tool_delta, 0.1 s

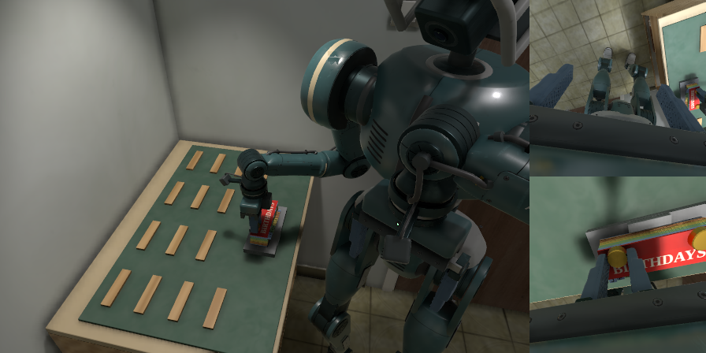R -36 777 736, 1 100 -1, 23 0 97, 25. L 167 424 312, 0 100 0, -71 0 70, 110. Base. Camera 862, -1 64 77, 100 2 0

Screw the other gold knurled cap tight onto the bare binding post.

R500501502500500560489 L500500500 B500500500
